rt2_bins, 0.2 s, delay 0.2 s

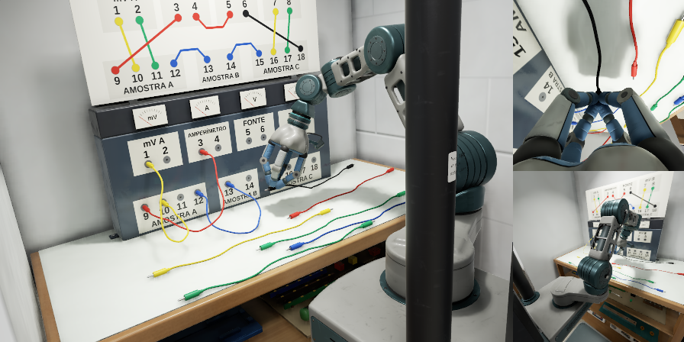R 570 -41 89, 15 45 -88, -69 68 23, 3, tips 0 -13 157, 13 0 158, 0 9 156, -9 0 156. Base. Camera -341 549 441, 83 -49 -28, -53 -84 -10

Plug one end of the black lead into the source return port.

0 113 121 136 127 132 98 255 128 131 125 124 128 122 128 124 123 132 128 123 128 128 128
